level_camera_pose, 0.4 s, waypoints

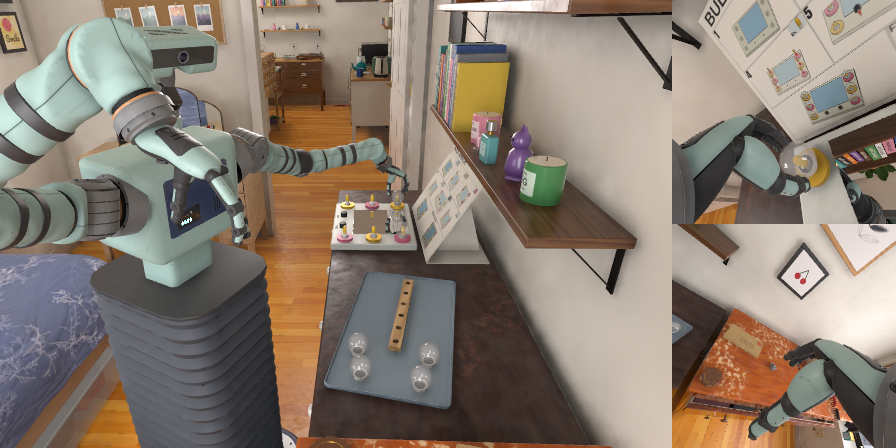R -152 219 464, 0 100 0, 88 0 -48, 81, tips 13 -10 103, 18 89 104, 3 90 105. L 217 628 1576, -1 100 0, -94 -1 -34, 46, tips 14 -8 105, 18 -68 106, 4 -66 105. Base. Camera 713, -1 43 90, 100 2 0
R462555366500600500588500452081t500500500i500500500m500500500 L554657644499600500406499466046t500500500i500500500m500500500 B500500500

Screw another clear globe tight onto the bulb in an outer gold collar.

L552655639499600500411499454058t499503500i499492499m500492500 B500500499
